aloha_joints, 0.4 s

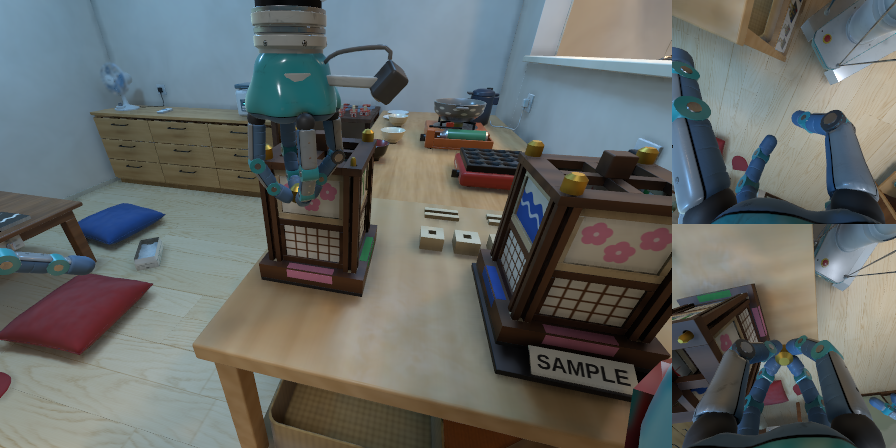R joints 102 62 -107 120 98 -62 2, 392 -221 185, 0 0 -100, 34 94 0, 11, tips 0 -12 122, 12 0 123, 0 13 122, -12 0 123. L joints 75 38 -78 105 -101 71 -86, 415 60 126, 4 -20 -98, -98 -21 0, 27, tips 0 20 123, 96 0 108, 0 -20 123, -96 0 108. Torso joints 474. Base. Head -41 30. Camera 145 -59 313, 66 -57 -50, -65 -76 0
[1.307, 0.666, -1.359, 1.830, -1.766, 1.237, -1.506, 0.22, 0.000, 0.020, 0.123, 0.096, 0.000, 0.108, 0.000, -0.020, 0.123, -0.096, 0.000, 0.108, 1.777, 1.089, -1.859, 2.089, 1.706, -1.082, 0.032, 0.09, 0.000, -0.012, 0.122, 0.012, 0.000, 0.123, 0.000, 0.013, 0.122, -0.012, 0.000, 0.123, 0.474, 0.000, 0.000, 0.000, -0.711, 0.522]

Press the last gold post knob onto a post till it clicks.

[1.307, 0.665, -1.359, 1.830, -1.766, 1.237, -1.506, 0.22, 0.000, 0.021, 0.123, 0.096, 0.000, 0.108, 0.000, -0.020, 0.123, -0.096, 0.000, 0.109, 1.833, 1.242, -1.814, 2.093, 1.810, -1.189, -0.119, 0.00, 0.000, 0.003, 0.113, -0.010, 0.000, 0.108, 0.000, -0.008, 0.109, 0.009, 0.000, 0.109, 0.474, 0.000, 0.000, 0.000, -0.710, 0.522]
